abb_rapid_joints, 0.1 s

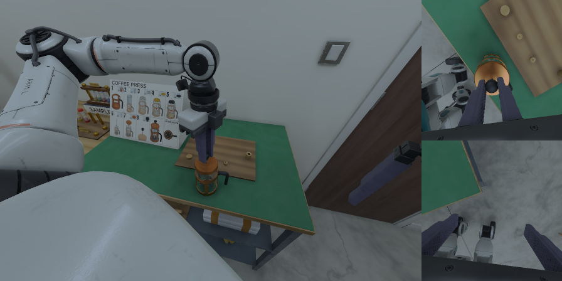R joints 115 34 -93 101 -67 97 -112, 422 -128 235, 0 0 -100, 0 -100 0, 128. L joints 133 64 -118 126 111 -89 150, 348 271 177, 0 -1 -100, 100 6 0, 22. Torso joints 365. Base. Head 42 40. Camera 133 57 492, 57 51 -64, 67 -74 0
T_ROB_R: MoveAbsJ [115.2,33.7,-93.1,101.0,-67.3,96.6,-111.9], vmax, fine, tool0;
T_ROB_R: g_MoveTo 128.0;
T_ROB_L: MoveAbsJ [132.7,64.4,-118.0,125.7,110.6,-88.9,150.3], vmax, fine, tool0;
T_ROB_L: g_MoveTo 22.1;
Set_torso [365.1];
Set_base [0.0,0.0,0.0];
Set_head [42.2,40.1];

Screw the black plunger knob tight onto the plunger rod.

T_ROB_L: MoveAbsJ [133.1,64.4,-118.9,125.8,110.5,-88.3,148.0], vmax, fine, tool0;
T_ROB_L: g_MoveTo 0.0;
Set_base [-0.1,0.0,0.0];
Set_head [42.0,40.1];
